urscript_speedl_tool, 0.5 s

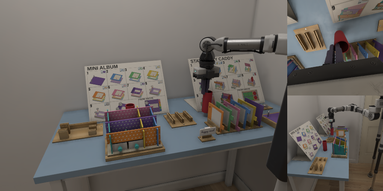R 283 306 851, -1 100 0, 98 1 22, 4. Base. Camera 443, -2 34 94, 100 5 0

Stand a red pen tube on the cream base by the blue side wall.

speedl(in_tool([-0.068, -0.174, -0.155, -0.01, -0.01, -0.80]), a=5)
rq_move(254)
set_base([0.000, 0.000, 0.000])
